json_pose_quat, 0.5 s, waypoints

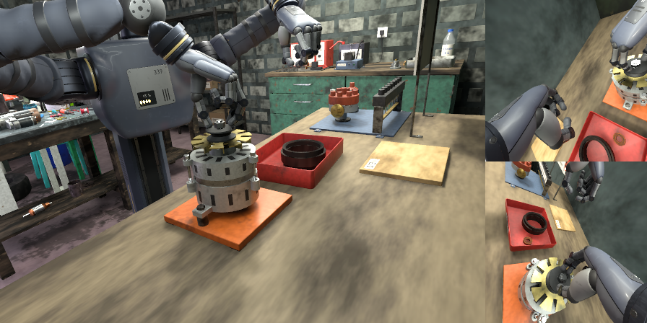R 515 -35 207, 0 -1 -100, 43 90 -1, 28, tips 15 25 125, 24 68 125, 6 68 125, -10 40 66, -22 39 59. L 513 184 274, 1 0 -100, -97 25 -1, 7, tips 18 -32 107, 18 -63 108, 6 -43 74, -10 -40 66, -21 -39 60. Camera 1002 -344 345, -75 55 -37, 62 78 -9
{"right": {"position": [0.515, -0.035, 0.207], "rotation": [0.002, 0.222, 0.975, -0.004], "gripper": 0.028, "thumb": [0.015, 0.025, 0.125], "index": [0.024, 0.068, 0.125], "middle": [0.006, 0.068, 0.125], "ring": [-0.010, 0.040, 0.066], "little": [-0.022, 0.039, 0.059]}, "left": {"position": [0.513, 0.184, 0.274], "rotation": [0.002, -0.612, 0.791, -0.003], "gripper": 0.007, "thumb": [0.018, -0.032, 0.107], "index": [0.018, -0.063, 0.108], "middle": [0.006, -0.043, 0.074], "ring": [-0.010, -0.040, 0.066], "little": [-0.021, -0.039, 0.060]}}

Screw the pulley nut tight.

{"right": {"position": [0.517, -0.035, 0.206], "rotation": [0.001, -0.278, 0.961, -0.003], "middle": [0.006, 0.069, 0.125], "little": [-0.022, 0.040, 0.059]}, "left": {"gripper": 0.006, "thumb": [0.017, -0.032, 0.107], "index": [0.018, -0.062, 0.108], "middle": [0.006, -0.043, 0.075], "little": [-0.021, -0.039, 0.059]}}
